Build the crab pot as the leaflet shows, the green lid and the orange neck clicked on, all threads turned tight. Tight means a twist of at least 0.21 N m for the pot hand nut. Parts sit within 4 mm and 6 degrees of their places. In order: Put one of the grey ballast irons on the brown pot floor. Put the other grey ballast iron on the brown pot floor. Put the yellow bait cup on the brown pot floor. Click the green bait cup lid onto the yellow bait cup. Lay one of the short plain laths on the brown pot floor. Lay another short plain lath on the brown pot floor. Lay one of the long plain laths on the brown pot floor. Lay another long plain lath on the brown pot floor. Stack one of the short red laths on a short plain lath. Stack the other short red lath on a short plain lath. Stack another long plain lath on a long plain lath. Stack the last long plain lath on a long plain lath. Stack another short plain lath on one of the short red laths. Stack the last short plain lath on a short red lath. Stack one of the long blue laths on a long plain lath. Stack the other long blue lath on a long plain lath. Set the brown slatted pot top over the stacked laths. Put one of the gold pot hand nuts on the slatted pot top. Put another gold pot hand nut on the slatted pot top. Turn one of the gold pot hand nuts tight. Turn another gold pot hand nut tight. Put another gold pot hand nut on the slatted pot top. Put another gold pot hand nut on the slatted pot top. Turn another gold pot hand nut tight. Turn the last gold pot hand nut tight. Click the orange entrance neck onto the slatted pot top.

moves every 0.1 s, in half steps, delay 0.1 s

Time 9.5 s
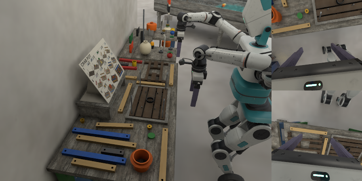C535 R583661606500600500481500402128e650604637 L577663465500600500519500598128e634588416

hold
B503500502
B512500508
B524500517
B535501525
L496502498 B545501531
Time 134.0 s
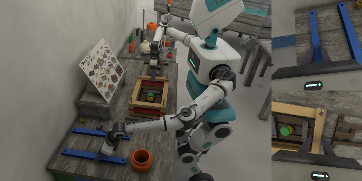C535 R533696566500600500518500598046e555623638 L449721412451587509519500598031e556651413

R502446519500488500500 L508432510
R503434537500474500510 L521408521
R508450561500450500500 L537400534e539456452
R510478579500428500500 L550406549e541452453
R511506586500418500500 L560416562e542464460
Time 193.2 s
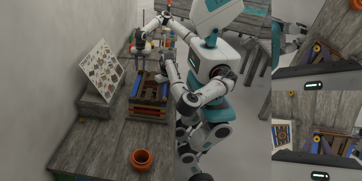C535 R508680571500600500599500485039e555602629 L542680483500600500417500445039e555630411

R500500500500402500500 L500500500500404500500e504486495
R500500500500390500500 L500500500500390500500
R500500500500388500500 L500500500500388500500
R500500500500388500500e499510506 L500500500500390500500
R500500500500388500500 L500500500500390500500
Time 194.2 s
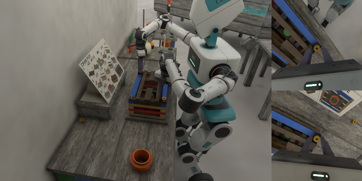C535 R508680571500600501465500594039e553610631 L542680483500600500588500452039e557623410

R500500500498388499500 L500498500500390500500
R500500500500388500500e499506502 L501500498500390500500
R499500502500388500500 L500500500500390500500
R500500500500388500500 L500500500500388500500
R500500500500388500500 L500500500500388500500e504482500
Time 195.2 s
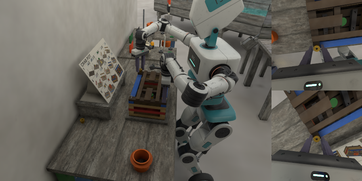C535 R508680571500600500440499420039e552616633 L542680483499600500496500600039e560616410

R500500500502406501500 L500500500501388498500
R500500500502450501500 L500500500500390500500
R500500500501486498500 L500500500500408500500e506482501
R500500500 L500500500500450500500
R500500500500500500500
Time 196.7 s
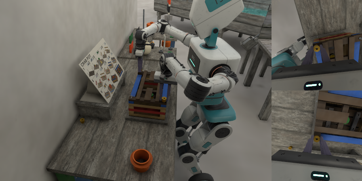C535 R508680571500600500480500402027e551617632 L542680483500600500403500525028e561610410

R500500500500518500500 L500500500500516500500
R500500500500562500500e503488499 L500500500500558500500
R500500500500596500500 L500500500500592500500
R500500500500608500500 L500500500500604500500e497512497
R500500500500612500500 L500500500500606500500
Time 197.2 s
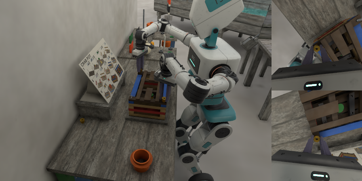C535 R508680571500600500420500440027e552615632 L542680483500600500442500581028e560613410

R500500500500612500500 L500500500500606500500
R500500500500612500500e504486500 L500500500500606500500
R500500500500612500500 L500500500500608500500
R500500500500612500500 L500500500500608500500e498508499
R500500500500612500500 L500500500500606500500
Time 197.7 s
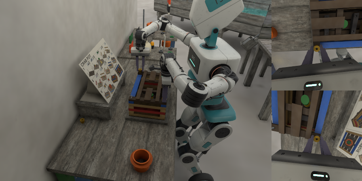C535 R508680571500600500405500532027e552613632 L542680483499600500529500596028e559617410

R500500500500612500500 L500500500500606500500
R500500500500610500500e503486497 L500500500500606500500
R500500500500610500500 L500500500500606500500
R500500500500612500500 L500500500500606500500
R500500500500612500500e502486496 L500500500500606500500e499508502
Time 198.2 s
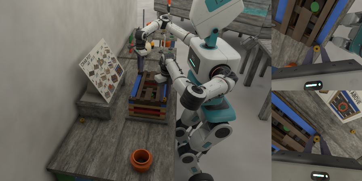C535 R508680571500600500492500600027e553610631 L542680483500600500599500516028e558621410

R500500500500612500500 L500500500500606500500
R500500500500612500500 L500500500500606500500
R500500500500612500500e502484495 L500500500500608500500
R500500500500612500500 L500500500500608500500
R500500500500614500500 L500500500500606500500
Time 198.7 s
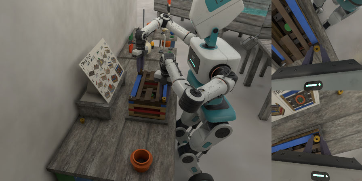C535 R508680571500600500576500565027e554606630 L542680483500600500573500432028e557625410

R500500500500598500500 L500500500500608500500e497508501
R500500500500554500500 L500500500500610500500
R499500502500520500500 L500500500500594500500
L500500500500552500500
L500500500
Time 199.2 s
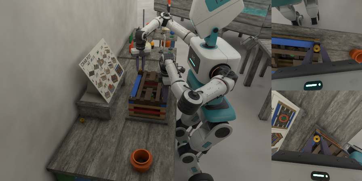C535 R508680571500600500596500528028e554604630 L542680483500600500502500400029e556627410

hold
L500500500500504500500
hold
hold
L500500500500522500500
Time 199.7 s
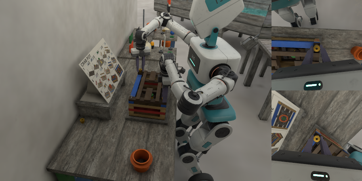C535 R508680571500600500596500528028e554604630 L542680483500600500500500400029e556627410

L500500500500544500500
L502500501500552500500
L502500501500548500500
L500500500500528500500e503494499
Re502496496
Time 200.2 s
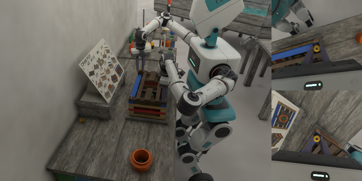C535 R508680571500600500596500527028e555605630 L542680483500600500465500406027e556628411

hold
hold
R499500502500504500516 L500500500500506500517
hold
hold
hold
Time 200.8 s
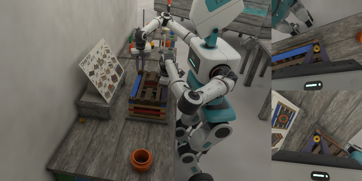C535 R508680571500600500596500527039e555604630 L542680483500600500464500407035e556627410

hold
hold
hold
hold
R500484500 L498482499
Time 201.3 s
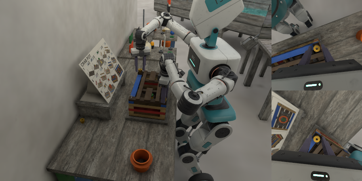C535 R508680571500600500597500525044e555604630 L542680483500600500463500407044e556627410

R498466504500496500500 L497464492
R487450523500478500500 L483456466e522476479
R473448545500456500503 L467460437e542476460
R462470564500434500500 L456494414e553498451
R453500580502418501500 L452534408
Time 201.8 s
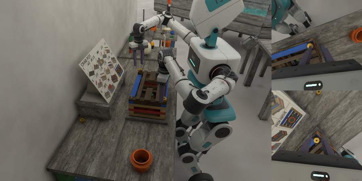C535 R503670580500600499584501554044e557604633 L536672470500600500463500407044e564623403

R449522584502412501500 L455564416
R448534586502412501503 L465574431
R450544585502412501500 L480562458
R450550585500410500500 L490544482
R450556585500410500500e491526500 L495522496
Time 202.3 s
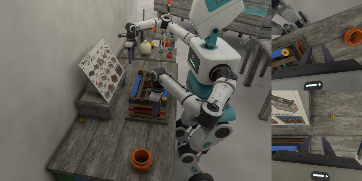C535 R489679604501600499516500599047e556614636 L528689455500600500463500407044e573632396

R450560585501410503500 L498506499
R449564582501410503500 L500500500
R449568582501414503500
R454568572501424503500
R465562559501436503500
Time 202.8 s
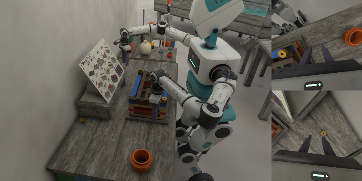C535 R475699628501600500436501577047e551624633 L528689455500600500463500407044e573632396

R475550537501456503500
R485534519502476501500
R493516506
hold
hold
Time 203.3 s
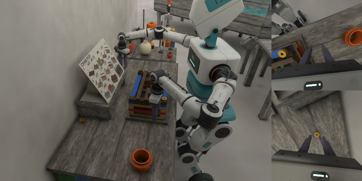C535 R473705632501600500424500565047e547629630 L528689455500600500463500407044e573632396

hold
R497514501
R499532502
R500552500
R500564500
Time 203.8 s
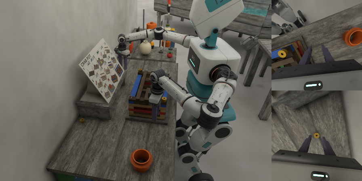C535 R473712632500600500424500565047e547632629 L528689455500600500463500407044e573632396

R500554500499500502500
R500534500
R500514500
hold
R500500500
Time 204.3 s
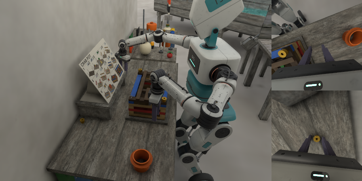C535 R473720632500600500424500565047e546636629 L528689455500600500463500407044e573632396

R500500500500500500468
hold
hold
hold
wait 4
R501486498 L500488500
